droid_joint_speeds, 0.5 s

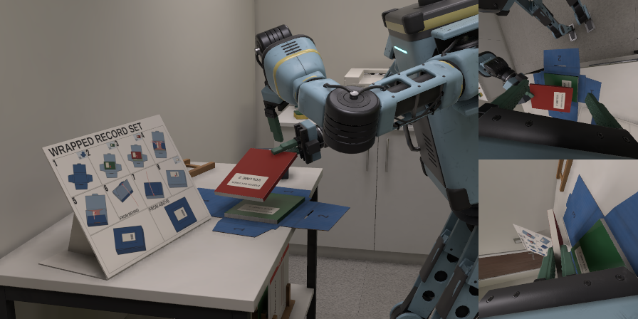R joints 31 53 -56 133 -26 -47 -32, 435 -161 131, 89 34 -29, -18 -32 -93, 12. L joints 88 40 -58 113 103 -93 35, 396 105 275, -19 -43 -88, 56 69 -46, 110. Torso joints 476. Base. Camera 423 1621 564, 6 -97 -24, -100 -6 -1

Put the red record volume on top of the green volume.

[-0.12, -0.04, -0.03, -0.09, -0.21, 0.19, 0.07, 1.00, 0.00, 0.00, 0.00, 0.00, 0.00, 0.00, 0.00, 0.00, 0.000, 0.000, 0.000, 0.000]
